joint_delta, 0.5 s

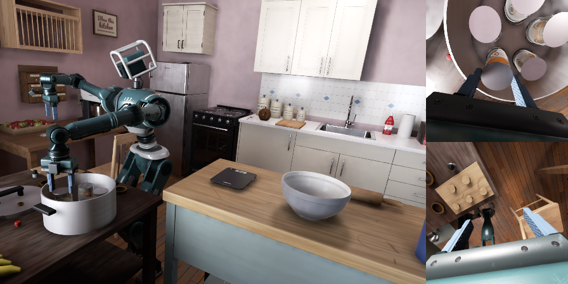R joints 129 63 -115 111 110 -94 45, 398 -299 286, -1 0 -100, 0 -100 0, 100. L joints 99 39 -117 46 -70 80 46, 599 408 152, 0 1 -100, -68 74 0, 60. Torso joints 401. Base. Camera 923 1426 633, -72 -64 -27, -68 73 8

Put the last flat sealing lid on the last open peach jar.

L464496502491498468497491 B500500500
